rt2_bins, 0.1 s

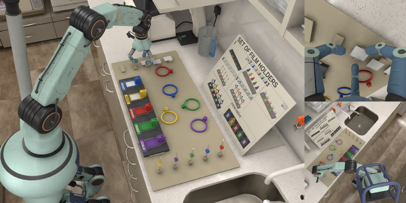R 452 341 30, -1 0 -100, 100 0 -1, 45, tips 0 -30 133, 27 16 133, -27 15 132. Base. Camera 145 -868 1086, 19 65 -74, 96 -29 -1

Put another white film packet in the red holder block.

0 128 129 125 126 127 129 171 128 127 128 128 128 128 128 129 128 128 128 128
